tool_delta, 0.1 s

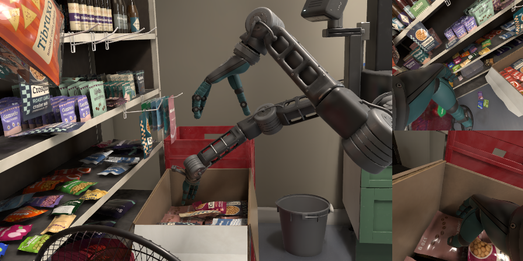R -81 692 1815, -29 96 5, 18 0 98, 61, tips 15 9 124, 21 85 126, 4 85 125, -13 85 122. L 55 178 1043, 0 100 0, 100 0 -8, 96, tips 15 12 123, 21 -106 124, 4 -106 125, -13 -107 122. Base. Camera 1159, -1 21 98, 100 5 0

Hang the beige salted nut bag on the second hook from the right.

R482499479500491500503t500498500i500501500m500502500r500501500 L500500500 B500500500
